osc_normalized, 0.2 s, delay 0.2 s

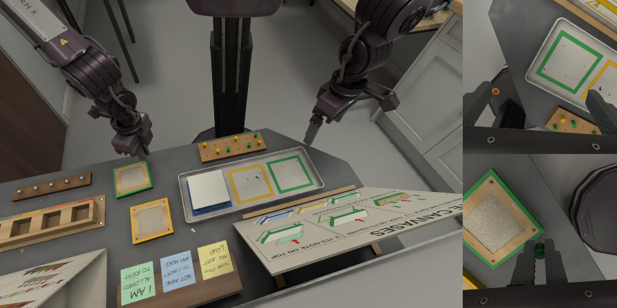R 392 -258 855, 0 1 -100, -97 24 0, 10. L 391 225 971, 0 0 -100, 64 -77 0, 110. Base. Camera 772 -25 1415, -56 3 -83, 2 100 2

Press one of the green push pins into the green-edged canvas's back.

[-0.001, -0.005, -0.002, -0.005, -0.005, -0.004, 0.99, 0.001, 0.002, -0.001, 0.000, 0.000, 0.000, -1.00, 0.000, 0.000, 0.000]
